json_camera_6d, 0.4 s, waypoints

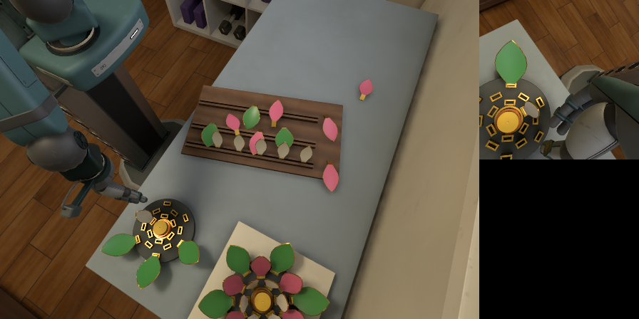R -247 94 582, 61 46 64, -74 4 67, 18, tips 15 30 124, 21 63 126, 4 64 125. Base. Camera 710, -4 -39 -92
{"arm": {"position": [-0.247, 0.094, 0.582], "rotation": [-0.279, 0.889, -0.363, -0.738, 0.043, 0.673], "gripper": 0.018, "thumb": [0.015, 0.030, 0.124], "index": [0.021, 0.063, 0.126], "middle": [0.004, 0.064, 0.125]}, "base": [0.000, 0.000, 0.000]}

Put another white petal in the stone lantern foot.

{"arm": {"position": [-0.199, 0.028, 0.600], "rotation": [0.535, 0.768, -0.352, -0.645, 0.641, 0.417], "gripper": 0.018, "thumb": [0.015, 0.030, 0.124], "index": [0.021, 0.063, 0.126], "middle": [0.004, 0.064, 0.125]}, "base": [0.000, 0.000, 0.000]}
